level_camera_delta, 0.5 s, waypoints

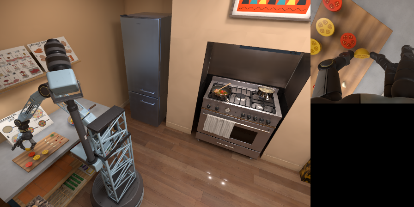R -1215 1213 994, -6 96 -29, -100 -7 -1, 44, tips 0 -36 176, 30 114 166, 0 32 178, -30 111 167. Base. Camera 1288, 0 57 82, 100 0 0

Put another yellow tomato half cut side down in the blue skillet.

R529522574430502504486t500503499i500500500m500495499r500500500 B500500500
